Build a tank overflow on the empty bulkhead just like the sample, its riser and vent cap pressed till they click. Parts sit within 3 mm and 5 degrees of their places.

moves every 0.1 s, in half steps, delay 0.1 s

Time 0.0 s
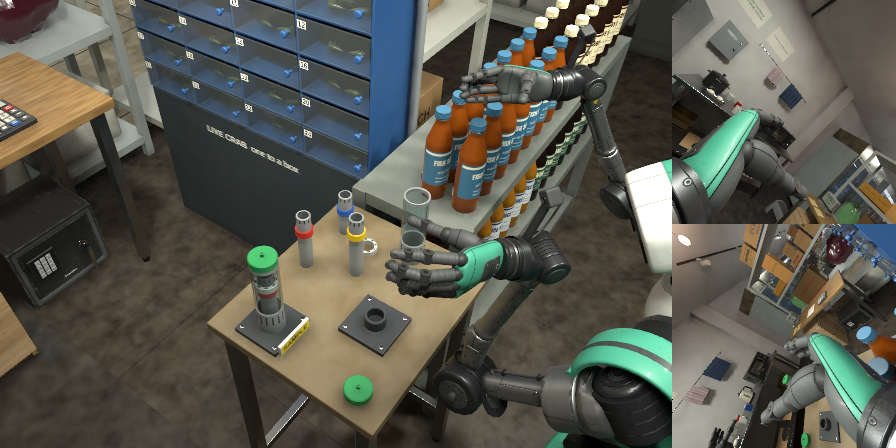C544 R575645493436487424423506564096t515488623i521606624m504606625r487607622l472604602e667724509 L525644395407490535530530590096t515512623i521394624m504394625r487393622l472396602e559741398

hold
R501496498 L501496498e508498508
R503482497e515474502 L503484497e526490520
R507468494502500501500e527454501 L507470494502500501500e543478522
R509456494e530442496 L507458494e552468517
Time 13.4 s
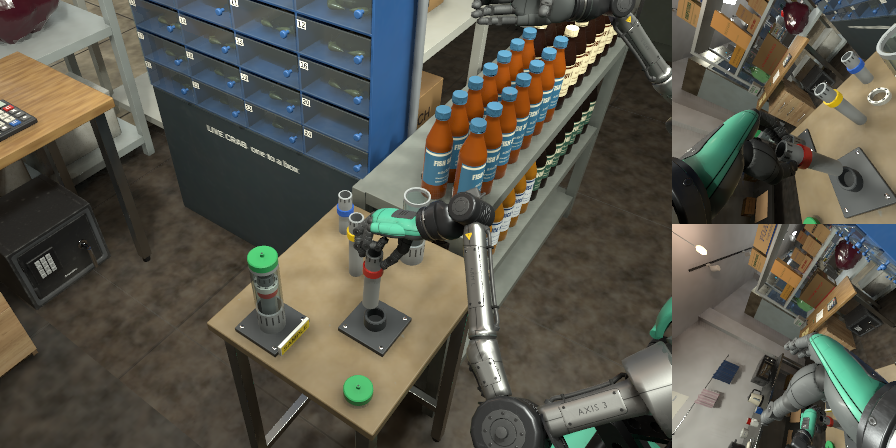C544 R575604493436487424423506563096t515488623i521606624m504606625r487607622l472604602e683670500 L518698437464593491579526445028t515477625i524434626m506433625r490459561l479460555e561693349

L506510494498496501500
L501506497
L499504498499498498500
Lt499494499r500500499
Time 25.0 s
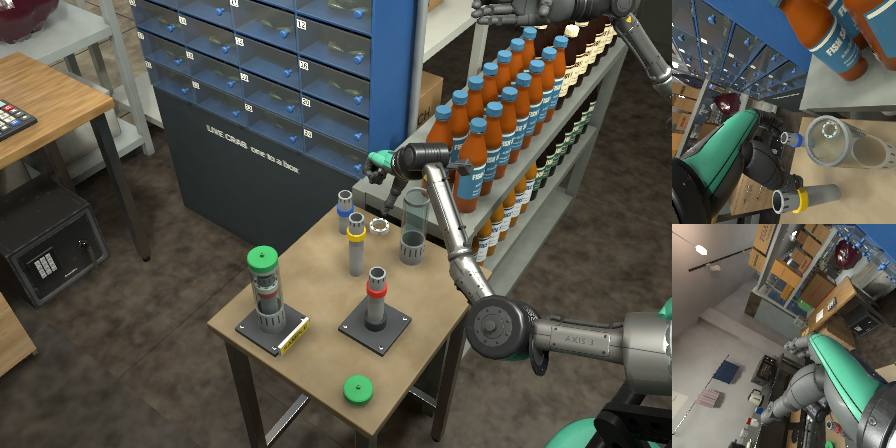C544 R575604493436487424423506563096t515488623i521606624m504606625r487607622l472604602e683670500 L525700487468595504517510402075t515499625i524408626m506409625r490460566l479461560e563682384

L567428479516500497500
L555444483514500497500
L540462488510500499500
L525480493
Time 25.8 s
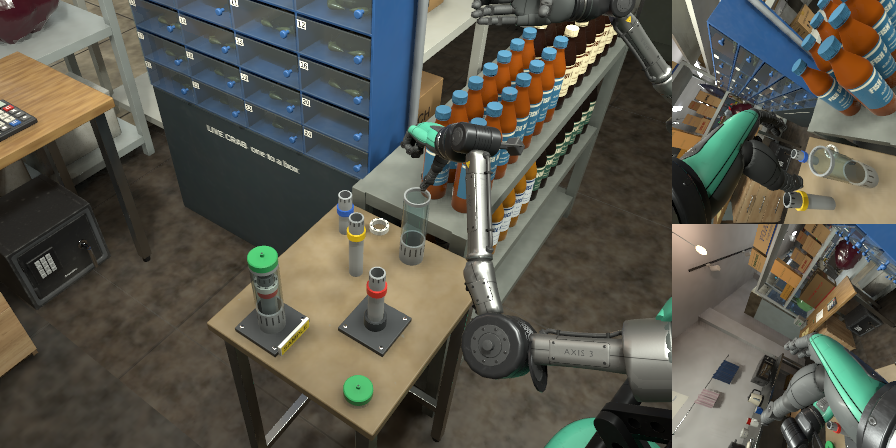C544 R575604493436487424423506563096t515488623i521606624m504606625r487607622l472604602e683670500 L541681483469593518516523404075t515499625i524408626m506409625r490460566l479461560e561684378

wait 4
L502502499
hold
hold
hold
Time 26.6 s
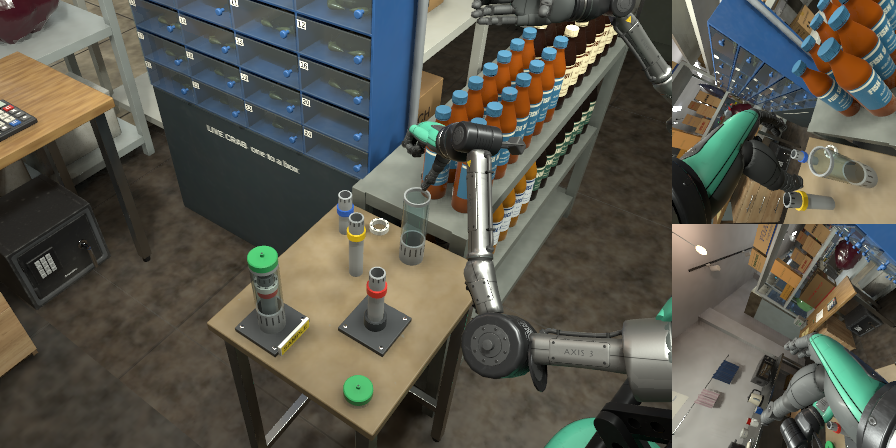C544 R575604493436487424423506563096t515488623i521606624m504606625r487607622l472604602e683670500 L542681483469593518516523404075t515499625i524408626m506409625r490460566l479461560e561684378

R500508500 L500510500
R499524503e505518507 L498526501e505534507
R497542503e505534513 L498542501499498498500e505560515
R495552504e503546516 L498550501e503570516
R499536503e501538515 L499536503e501560515
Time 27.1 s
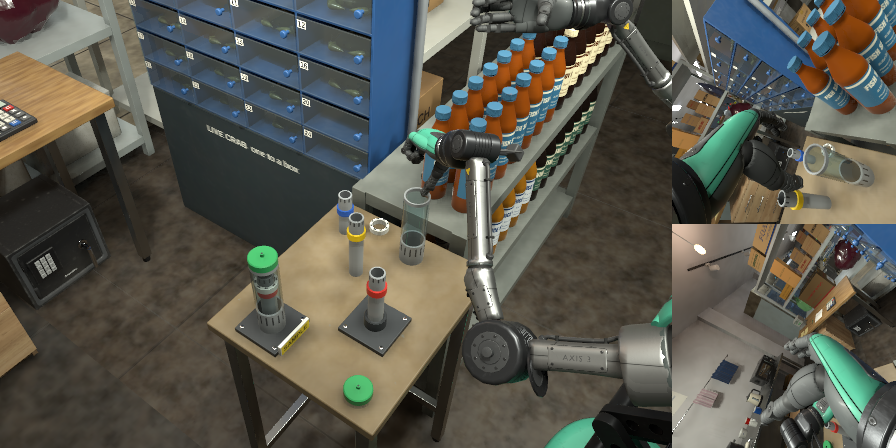C544 R575609493436487424423506563096t515488623i521606624m504606625r487607622l472604602e684674501 L542687483470594517517523404075t515499625i524408626m506409625r490460566l479461560e562691379

R505520496e502526512 L502522499501500502500e502544512
R508502493 L503502497e503522508
R506494494
hold
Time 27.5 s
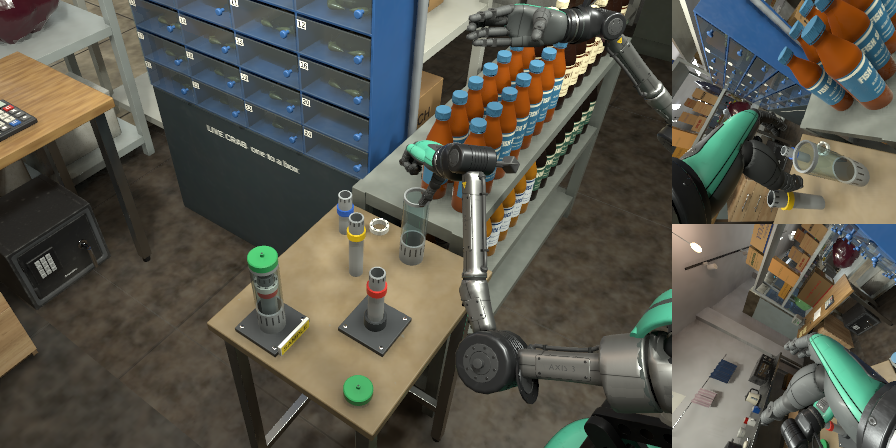C544 R575614493436487424423506563096t515488623i521606624m504606625r487607622l472604602e684680504 L542692483470594517517523404075t515499625i524408626m506409625r490460566l479461560e562700382

L500504500500500500500
hold
L500510500
L501528497502502499500
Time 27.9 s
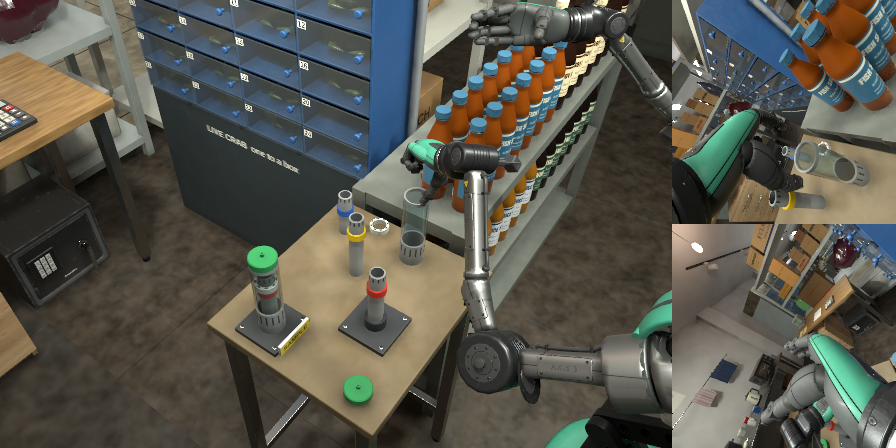C544 R575614493436487424423506563096t515488623i521606624m504606625r487607622l472604602e684680503 L542691483469594518517523404075t515499625i524408626m506409625r490460566l479461560e562700382

L503544497503502497500t500499500i500501500m500501500
L502548499i499500500m500502500l500500499
L501546502t500502500i500499500m500501500l500500499
L500538500t500497500i500503500m500502500l500500499
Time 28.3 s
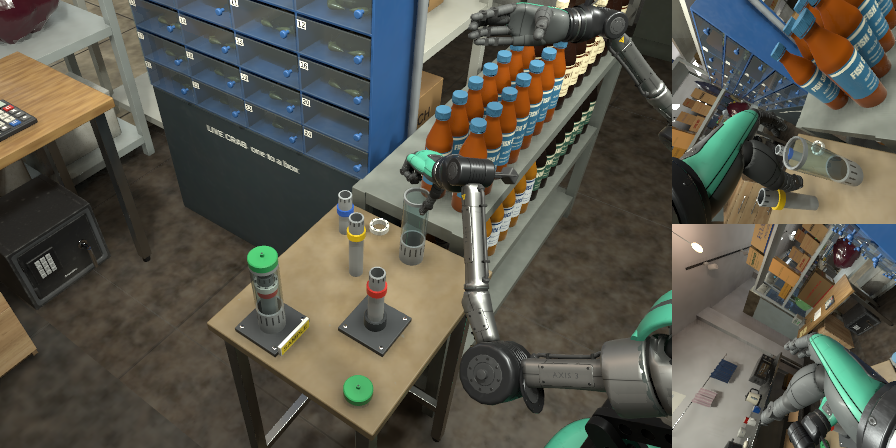C544 R575614492436487424423506563096t515488623i521606624m504606625r487607622l472604602e684680503 L542699483471594519516524404074t515498625i524409626m506409625r490460566l479461560e564704379

L502526499i500501500r500500499
L502512499t501492500i500503500m500504499r500500497l500499498
Lt500500499m500501500r500499500l500500501
Lt500500499i500501500m500501500r500500501l500500501
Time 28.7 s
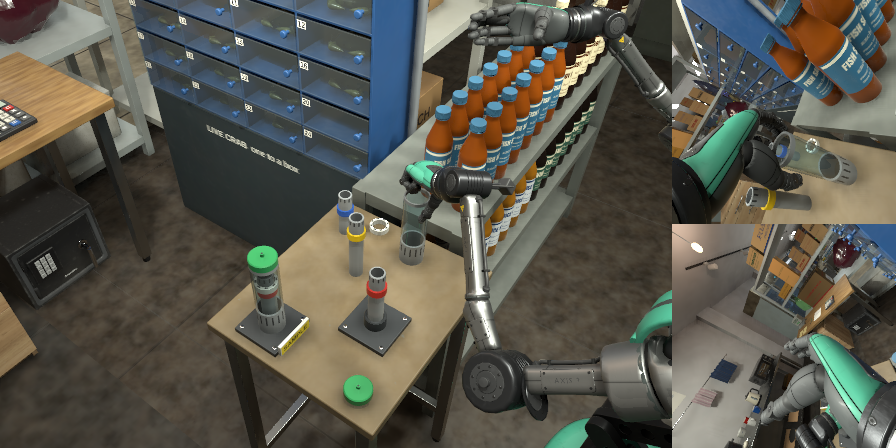C544 R575614493436487424423506563096t515488623i521606624m504606625r487607622l472604602e684680503 L542704483471594519516525404069t515495625i524410626m506412625r490460565l479461558e565707377

Li500499500r500500502
Lt500495500i500503500m500505500
Lt500494500
Lt500494501m500505500
Lt500495500i500503500m500505500
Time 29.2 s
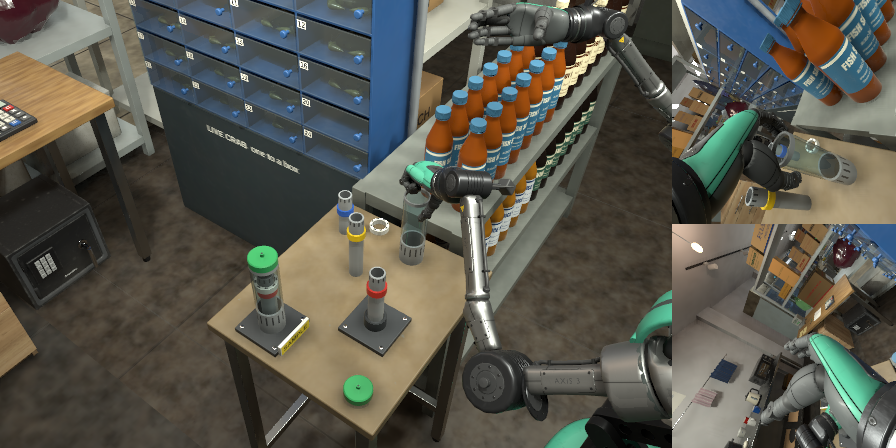C544 R575614493436487424423506563096t515488623i521606624m504606625r487607622l472604602e684680503 L542704483471594519516524404062t515491624i524413626m506416625r490460566l478461559e565707377

Lt500496500i500504500m500505500
Lt500497500m500505500
Lt500501500i500504500m500499500
Li500504500m500499500
Lt500501500i500504500
Li500501500
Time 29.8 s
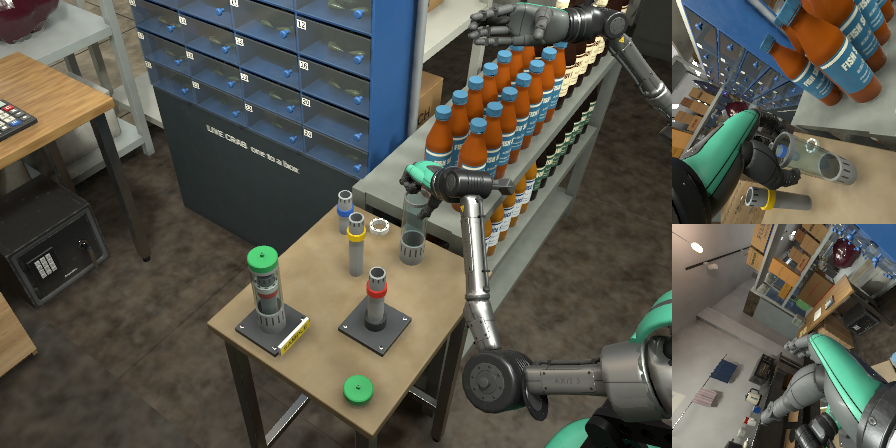C544 R575614493436487424423506563096t515488623i521606624m504606625r487607622l472604602e684680503 L542704483471594519516524404055t515489624i524419626m506418626r490460566l478461559e565707377

Lt500495500i500501500m500503500r500500499
Lt500490499i500503499m500505499r500500497l501500497
Li500504499
Lt500491499i500506499m500505499r500500497
Lr500500497l501500498
Lt501491499i499505500r500500497l501500498
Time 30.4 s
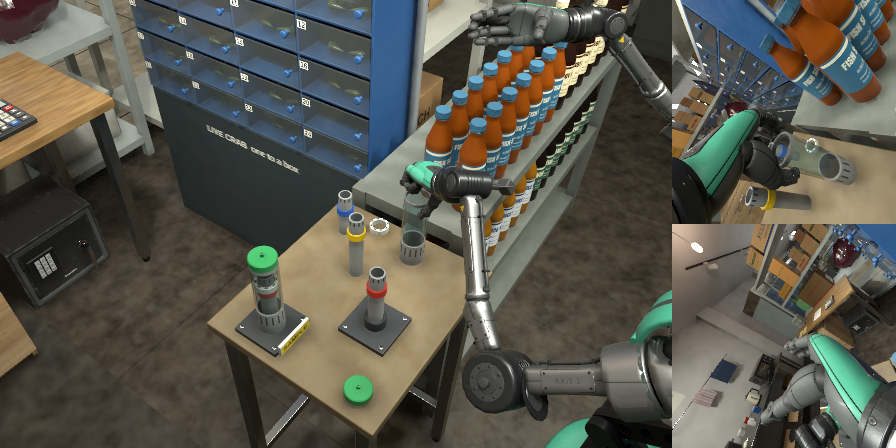C544 R575614493436487424423506563096t515488623i521606624m504606625r487607622l472604602e684680503 L542704483471594519516524404052t515487624i524420625m506420625r490460563l479461557e565707377

Lr500500497l500500498
Lr500500497l500500498
hold
L501498497r500499498l500499498
L504496494
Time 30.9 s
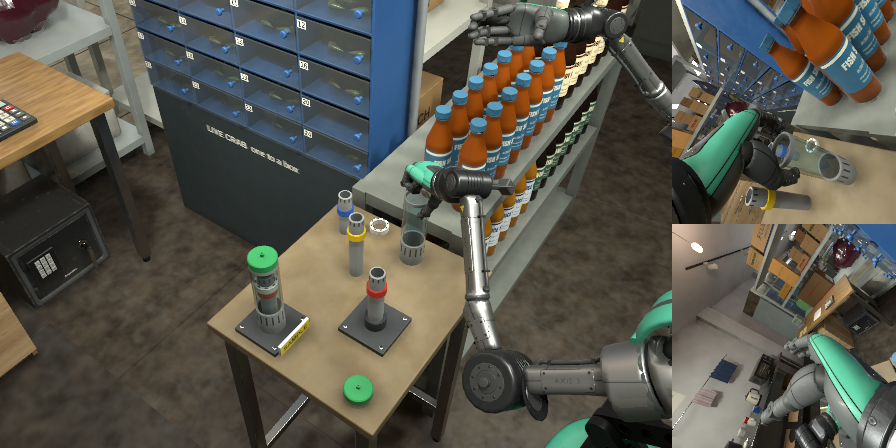C544 R575614493436487424423506563096t515488623i521606624m504606625r487607622l472604602e684680503 L542704483471594519516524404051t515487624i524421625m506420625r490460559l479461554e565707377

L513492489
L521490482r499499498l500499499
L531488472
L538488463
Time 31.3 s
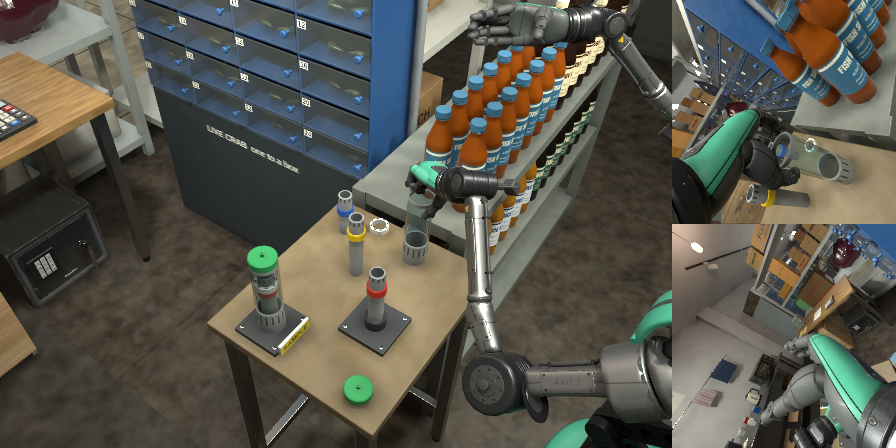C544 R575614493436487424423506563096t515488623i521606624m504606625r487607622l472604602e684680503 L545703481471594519516525404051t515487624i524421625m506420625r490459558l479459552e565707376

L546488456r500498499l500499499
L551492452
L554496454
L549500457
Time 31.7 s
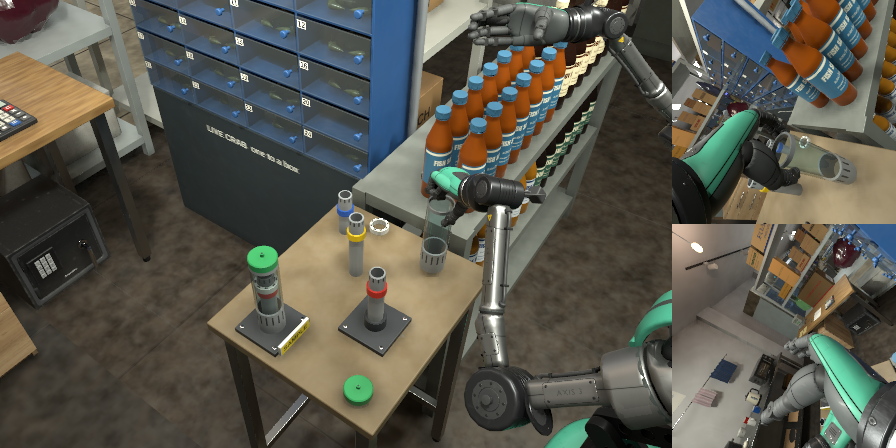C544 R575614493436487424423506563096t515488623i521606624m504606625r487607622l472604602e684680503 L554700472470594519516525405051t515487624i524421625m506420625r490458556l478458551e565710371

L537502466
L527504476
L518502485
L508502493
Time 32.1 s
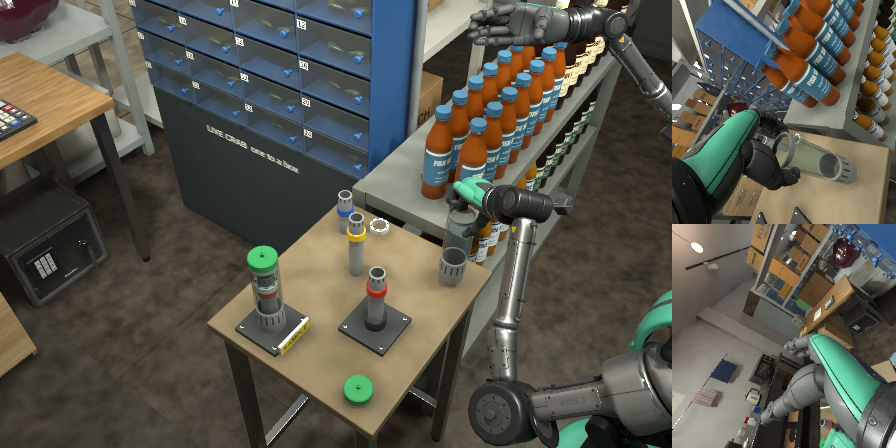C544 R575614493436487424423506563096t515488623i521606624m504606625r487607622l472604602e684680503 L563701465470594519516525404051t515487624i524421625m506420625r490457556l478458551e567713366

L503502497
hold
L502500499
L502500499
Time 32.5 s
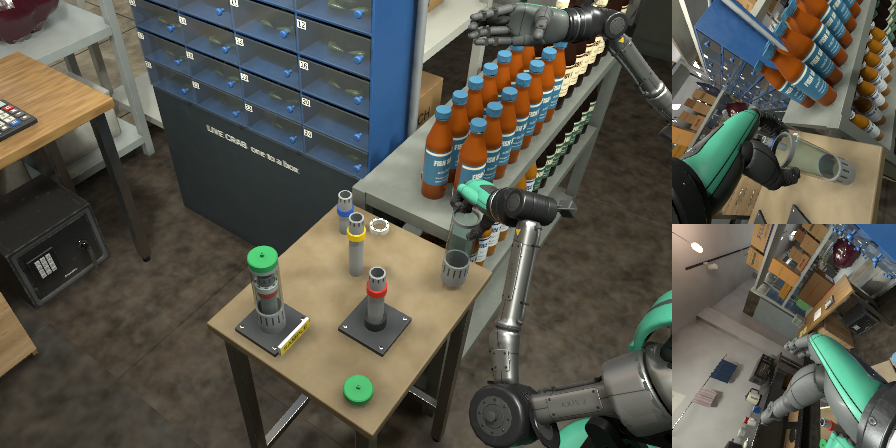C544 R575614493436487424423506563096t515488623i521606624m504606625r487607622l472604602e684680503 L564701464471594519516524404051t515487624i524421625m506420625r490457556l478458551e567713366

hold
hold
L501510502
L499518503497500499500
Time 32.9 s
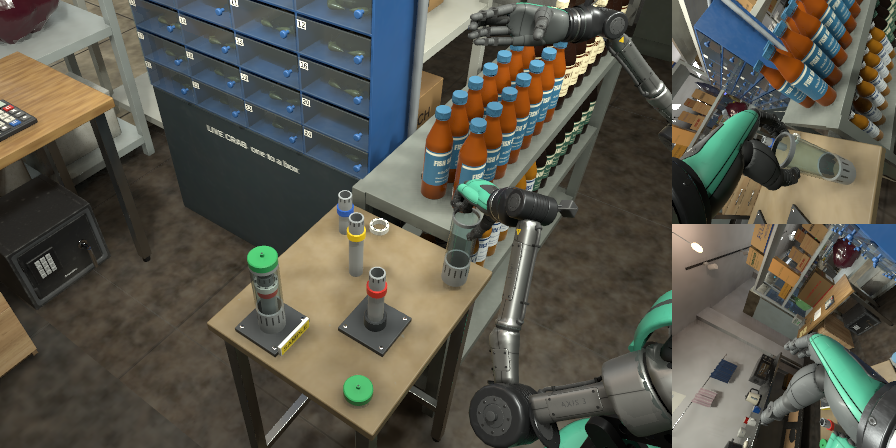C544 R575614493436487424423506563096t515488623i521606624m504606625r487607622l472604602e684680503 L564701464471594519516524404051t515487624i524421625m506420625r490457556l478458551e567713366

L499518503
L500512500
L500506500
L500502500
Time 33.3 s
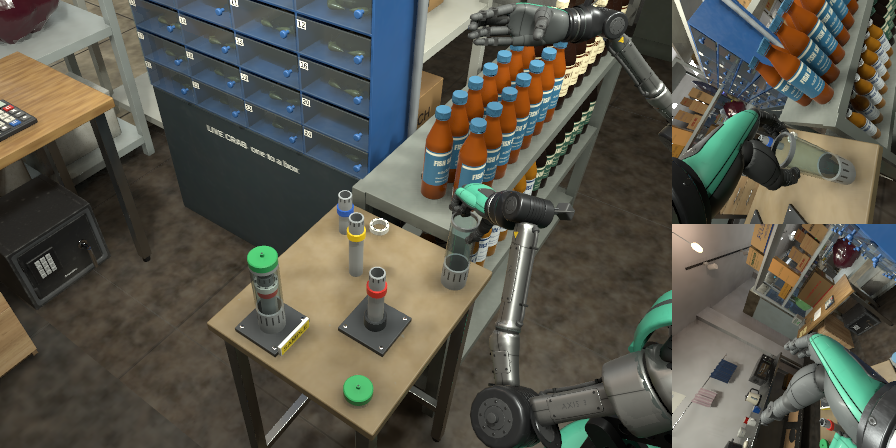C544 R575614493436487424423506563096t515488623i521606624m504606625r487607622l472604602e684680503 L564704465471594518516523404051t515487624i524421625m506420625r490457556l478458551e567714365

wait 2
Lt500495500i500502500m500502500
Lt501500500i500501500m500501500
Lt500501500i500499500m500499500
Lt500502500i500498500m500498500
Lt500502500i500497500m500497500
Lt500503500i500497500m500497500
Lt500508500i500492500m500492500r500501504l500501503
Lt500508500i500491500m500491500
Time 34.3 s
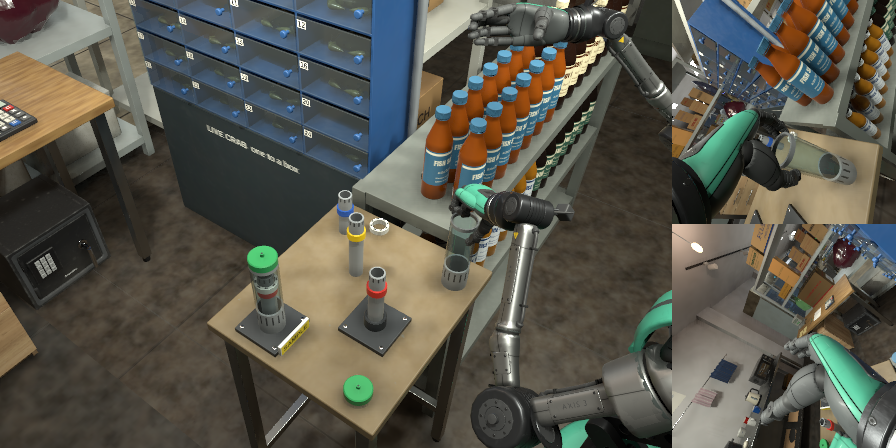C544 R575614493436487424423506563096t515488623i521606624m504606625r487607622l472604602e684680503 L564704465471594518516523404058t515490624i524417626m506417626r490457556l478458551e567714365

Lr500502507l501502506
Ll501501503
Lr500500503l500500502
Lr500500502l500500502
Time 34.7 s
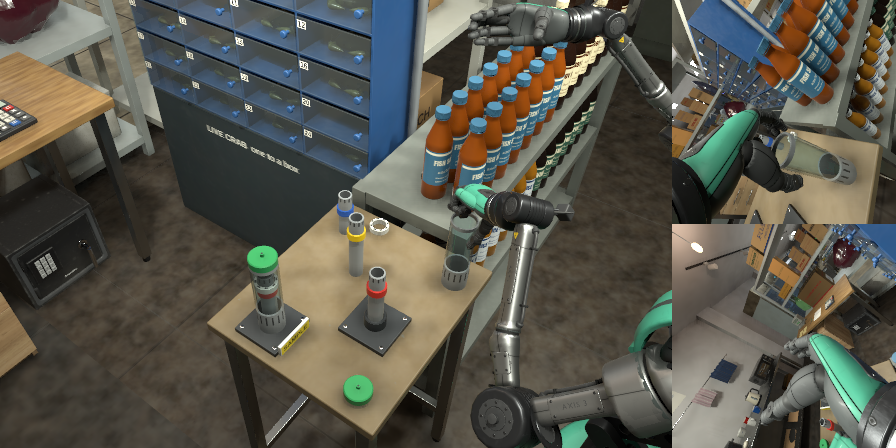C544 R575614493436487424423506563096t515488623i521606624m504606625r487607622l472604602e684680503 L564704465471594518516523404074t515498624i524409626m507409626r490459562l478460556e567714365

Lr500500502
hold
Lr500500502l500500501
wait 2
L500476500l501501501
L498446501
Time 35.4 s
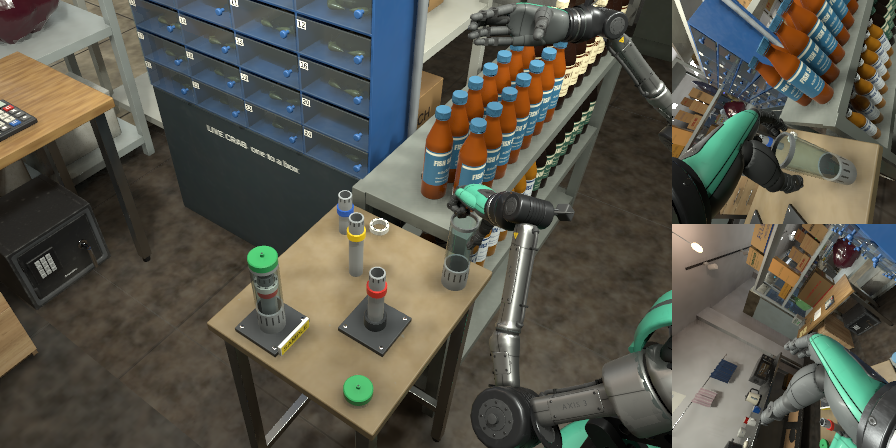C544 R575614493436487424423506563096t515488623i521606624m504606625r487607622l472604602e684680503 L564704465471594518516523404075t515498624i524409626m507408625r490459566l478460559e567714365

L491422512497498499500
L479418524497496499500t500496500i500502500m500503500
L458450549495492498500t500497500i499500500m500501500
L440492570493488498500t500492500i500503500m500503499r500500498l500500499
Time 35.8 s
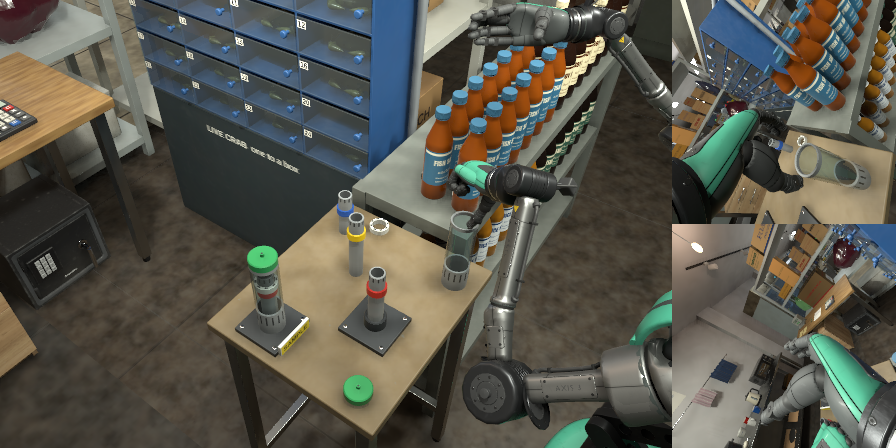C544 R575614493436487424423506563096t515488623i521606624m504606625r487607622l472604602e684680503 L561689467472594517518522404074t515498624i524409626m507409625r490459566l479461559e564706375

L432524577493488498500t500498500i500503500m500503500r500501500l500500501
L432538577493488498500t500495500i500502500r500500499l500500499
L434544576495486498500t500501500i500502500r500500501l500500501
L436546578496486499500i500501500e506462542
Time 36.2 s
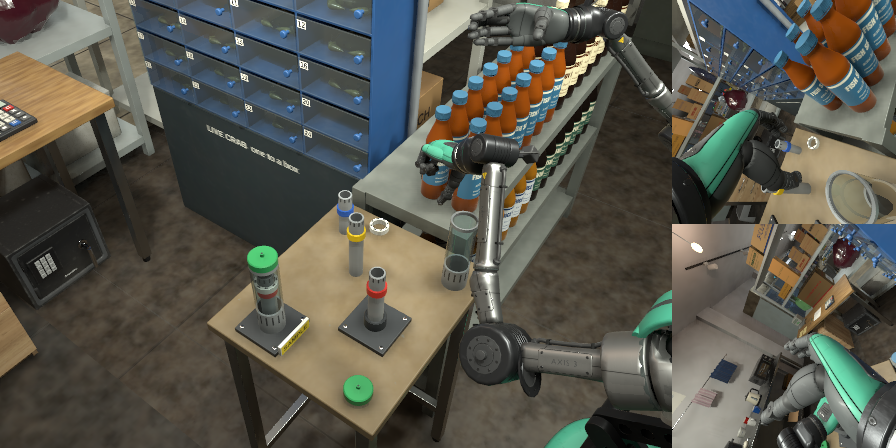C544 R575614493436487424423506563096t515488623i521606624m504606625r487607622l472604602e684680503 L548692482473596508526515405065t515492624i524412626m506412625r490460566l479461560e564699387

L437552575494488500500e504454541
L438558571493488498500e512456547
L443572562495486498500e526468550
L453582553495486498500
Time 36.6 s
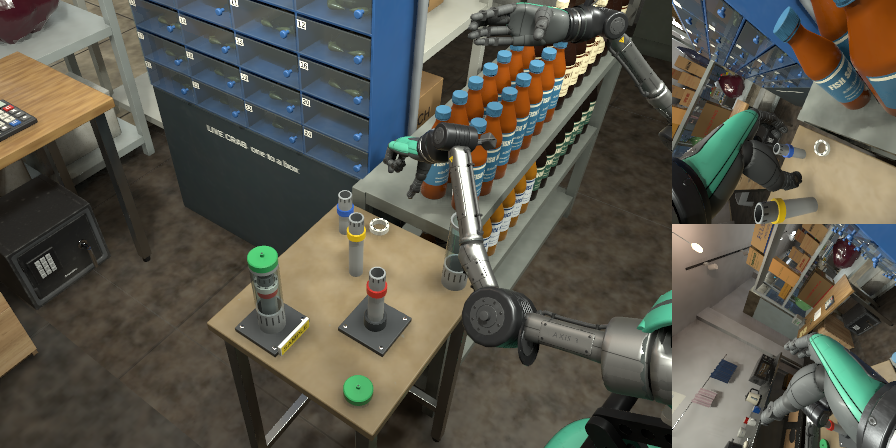C544 R575614493436487424423506563096t515488623i521606624m504606625r487607622l472604602e684680503 L534702497475597499536509407065t515493624i524413626m506413625r490460566l479461560e566689397

L466592537494486500500
L481594524494488500500
L490580514496490499500
L496558506498494501500e510494511
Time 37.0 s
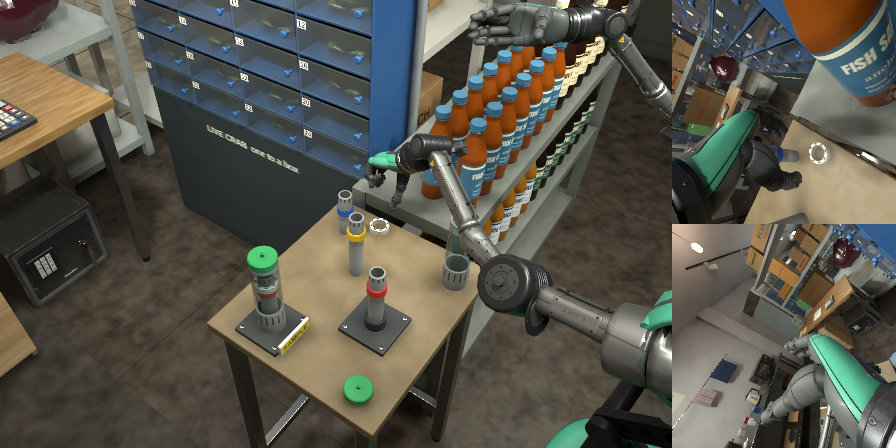C544 R575614493436487424423506563096t515488623i521606624m504606625r487607622l472604602e684680503 L526720505478597491545502411065t515493624i524413626m506413625r490460566l479461560e574684408

L498536501500496500500e501496502
L497522499e498498501
Le500498500
L500506500
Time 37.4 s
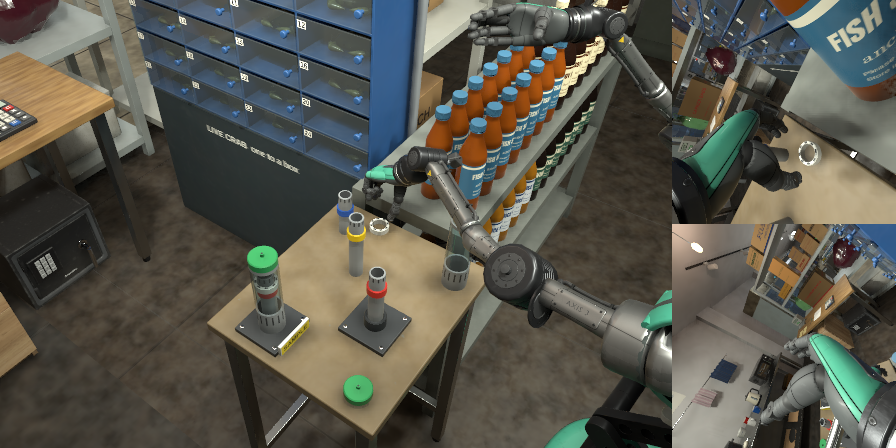C544 R575614493436487424423506563096t515488623i521606624m504606625r487607622l472604602e684680503 L526729506479597489548501413065t515493624i524413626m506413625r490460566l479461560e575682410

L502504499
Le493496498
L500502500
hold
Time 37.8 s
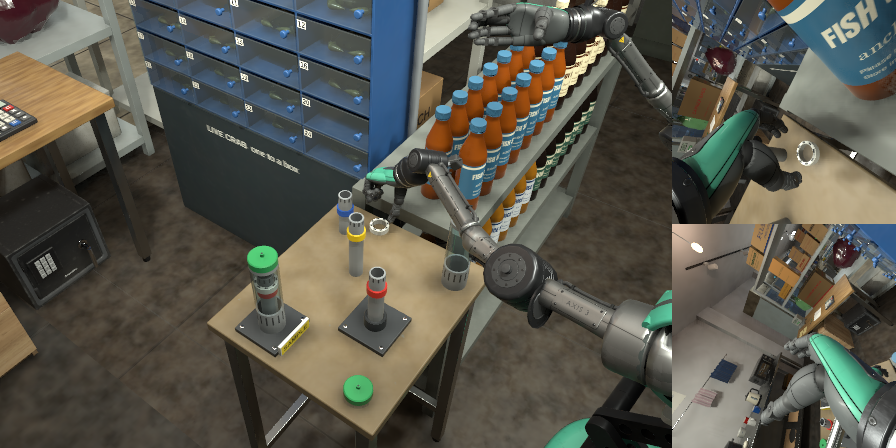C544 R575614493436487424423506563096t515488623i521606624m504606625r487607622l472604602e684680503 L526730506479597489549501413065t515493624i524413626m506413625r490460566l479461560e575682409

hold
hold
L499524498500498500500
L497546497e508504506
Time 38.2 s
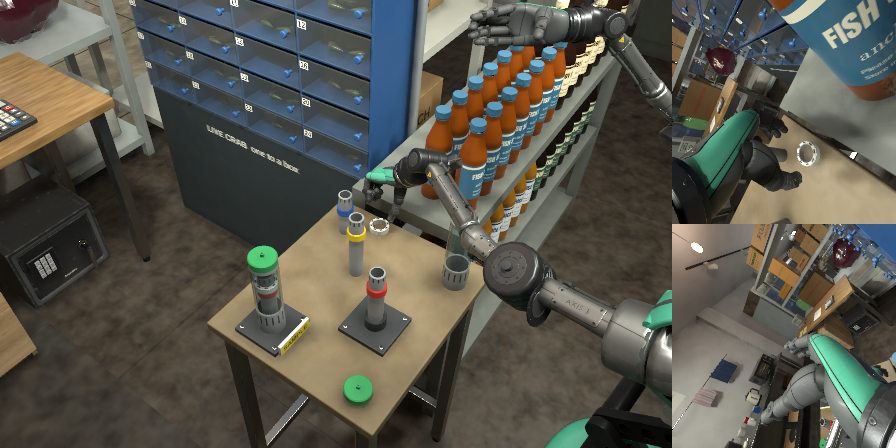C544 R575614493436487424423506563096t515488623i521606624m504606625r487607622l472604602e684680503 L526730506479597490549501413065t515493624i524413626m506413625r490460566l479461560e575682409

L497556497499498498500e509500507
L497548499e512498511
L500538500e514502510
L501524502e513498508
